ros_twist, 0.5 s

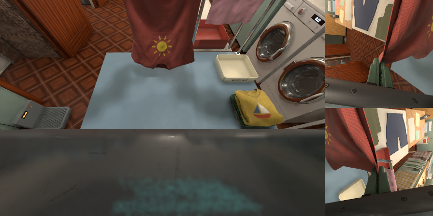R 660 -121 1232, 74 0 -67, 67 0 74, 3. L 658 123 1233, 75 0 -66, -66 1 -75, 3. Base. Head 0 63. Camera 166 0 1317, 45 0 -89, 0 -100 0

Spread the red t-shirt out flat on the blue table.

right_twist: {linear: {x: 0.120, y: -0.001, z: -0.019}, angular: {x: 0.00, y: -0.13, z: -0.01}}
right_gripper: {position: 0.000}
left_twist: {linear: {x: 0.119, y: 0.002, z: -0.020}, angular: {x: 0.00, y: -0.13, z: 0.00}}
left_gripper: {position: 0.005}
cmd_vel: {linear: {x: 0.000, y: 0.000}, angular: {z: 0.000}}
head: {pan: 0.00, tilt: 0.00}
